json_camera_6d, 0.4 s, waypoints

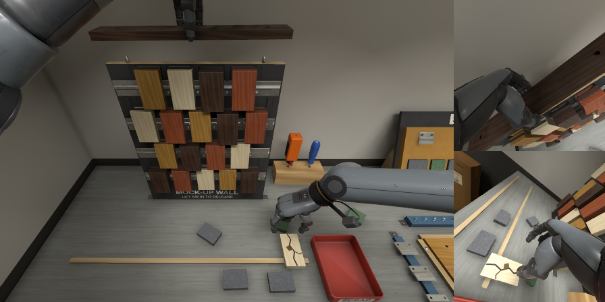R 173 217 610, 2 79 62, -99 -8 14, 38, tips 17 9 124, 27 83 125, 6 44 75, -13 40 67. L -74 -263 465, 0 77 64, 0 64 -77, 52, tips 17 -11 123, 27 -80 125, 6 -80 125, -16 -80 121. Base. Head 0 40. Camera 676, 0 -77 -64
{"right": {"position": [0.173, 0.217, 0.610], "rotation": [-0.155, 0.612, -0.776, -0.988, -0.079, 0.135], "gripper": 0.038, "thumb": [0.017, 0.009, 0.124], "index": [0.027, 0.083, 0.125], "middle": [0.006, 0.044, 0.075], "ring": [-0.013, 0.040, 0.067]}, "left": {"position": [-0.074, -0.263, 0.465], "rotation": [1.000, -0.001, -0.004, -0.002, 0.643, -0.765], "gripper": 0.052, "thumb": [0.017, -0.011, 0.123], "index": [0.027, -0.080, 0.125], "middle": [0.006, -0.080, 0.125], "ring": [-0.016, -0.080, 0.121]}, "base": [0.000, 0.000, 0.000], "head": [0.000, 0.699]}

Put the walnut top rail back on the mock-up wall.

{"right": {"position": [0.198, 0.271, 0.642], "rotation": [-0.146, 0.524, -0.839, -0.989, -0.081, 0.121], "gripper": 0.038, "thumb": [0.017, 0.009, 0.124], "index": [0.027, 0.084, 0.125], "middle": [0.006, 0.044, 0.075], "ring": [-0.013, 0.040, 0.066]}, "left": {"position": [-0.073, -0.264, 0.464], "rotation": [1.000, -0.001, -0.004, -0.002, 0.643, -0.766], "gripper": 0.038, "thumb": [0.019, -0.038, 0.118], "index": [0.028, -0.066, 0.123], "middle": [0.005, -0.070, 0.122], "ring": [-0.019, -0.077, 0.121]}, "base": [0.000, 0.000, 0.000], "head": [-0.001, 0.698]}
